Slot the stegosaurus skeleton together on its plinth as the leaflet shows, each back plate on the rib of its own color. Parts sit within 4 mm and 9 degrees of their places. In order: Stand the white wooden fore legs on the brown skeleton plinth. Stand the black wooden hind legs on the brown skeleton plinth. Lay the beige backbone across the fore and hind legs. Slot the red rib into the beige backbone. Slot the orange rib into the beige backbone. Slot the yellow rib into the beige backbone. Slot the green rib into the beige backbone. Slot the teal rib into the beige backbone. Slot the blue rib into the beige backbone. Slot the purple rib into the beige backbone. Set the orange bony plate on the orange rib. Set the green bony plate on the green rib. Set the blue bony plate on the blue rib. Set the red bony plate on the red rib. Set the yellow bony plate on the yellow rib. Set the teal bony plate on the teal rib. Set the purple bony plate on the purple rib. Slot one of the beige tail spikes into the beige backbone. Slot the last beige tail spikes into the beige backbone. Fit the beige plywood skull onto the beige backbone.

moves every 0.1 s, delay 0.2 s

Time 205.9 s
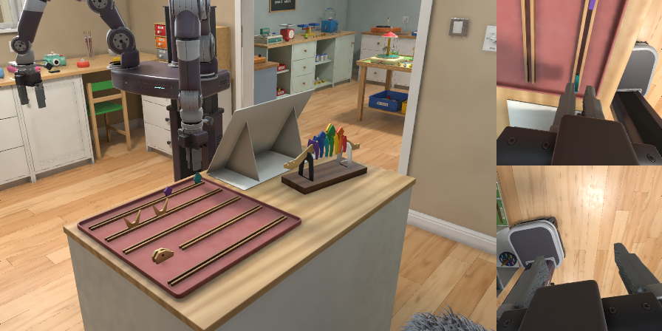C522 R289611684500600500414500551094e326496694 L454641592500600500428500570014e455515603

L502500500
L502500501
hold
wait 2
L502505499
L502510498
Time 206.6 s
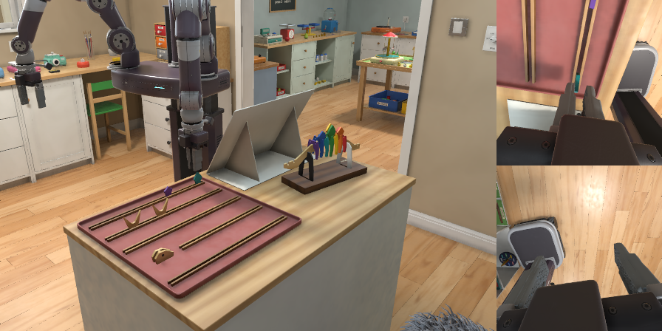C522 R289611684500600500414500551094e326496694 L455641592500600500428500570014e455515603

L502511499
L501511500
Re499500500 L501509500e500510502
L501508501
L500504501
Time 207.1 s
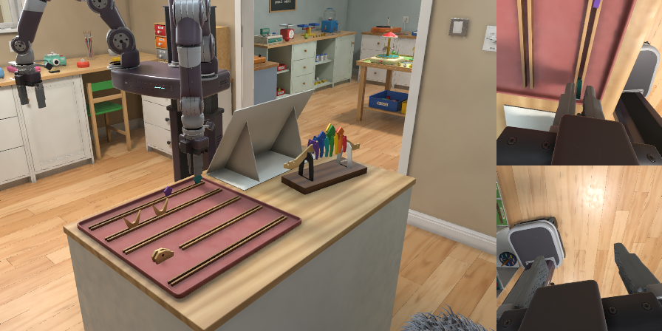C522 R289611684500600500414500551094e326496694 L455646592500600501428500570014e456520601

hold
hold
hold
L501499501500500500486
hold
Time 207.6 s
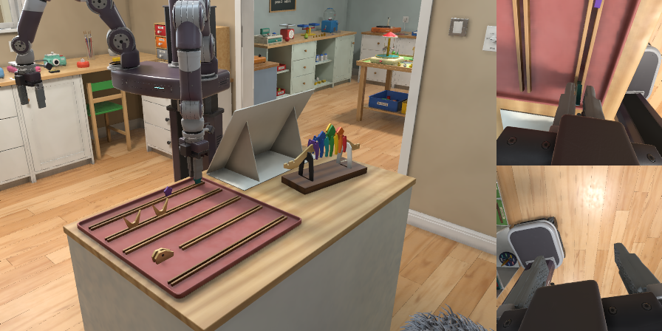C522 R289611684500600500414500551094e326496694 L455648592500600500428500570014e456522602

hold
hold
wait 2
L501489501
Re501500500 L501476500e500477502
Re502500500 L503465499e502466501
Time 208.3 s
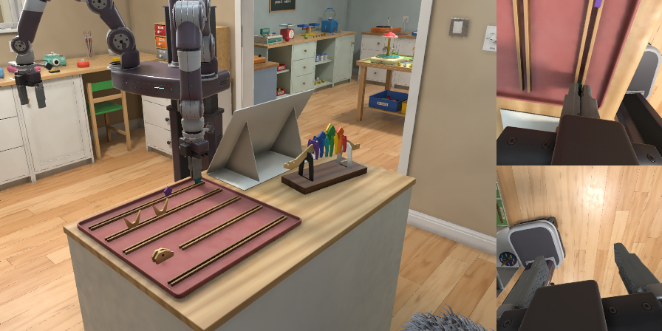C522 R289611684500600500414500551094e326496694 L455648592500600501428500570005e456522602

L506458496
L511457492500501500500
L516457487500502500500
L524461481501502500500
L531466477501502500500
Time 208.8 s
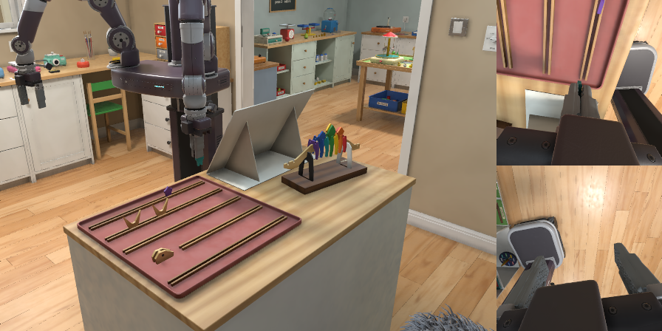C522 R289611684500600500414500551094e326496694 L458626589500600499429501570005e458504607

L537471474501503500500
L541474475500503499500
L545476479500503499500
L548478485
L550481492500502499500
